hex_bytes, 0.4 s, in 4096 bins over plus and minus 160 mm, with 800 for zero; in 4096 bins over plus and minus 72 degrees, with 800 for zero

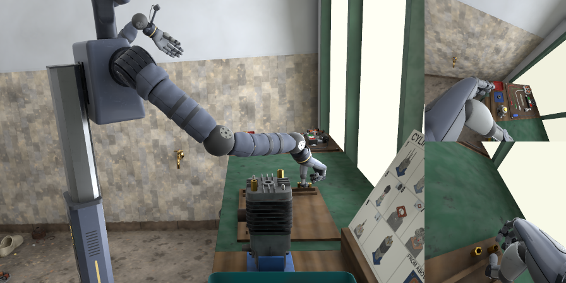R 335 553 1328, 0 100 0, 80 0 60, 15, tips 17 26 106, 18 68 108, 6 44 74, -10 40 66, -21 39 60. L -158 22 1869, 82 54 -17, 1 -32 -95, 96, tips 15 12 123, 21 -106 124, 4 -106 125, -13 -107 122, -28 -104 102. Base. Camera 576, -2 26 97, 100 7 0

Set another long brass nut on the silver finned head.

7FF802821800800800E9081083A7F78017BA801800800800800800800800800800800800800800800800000800800800800800800800800800800800800800800800800800800
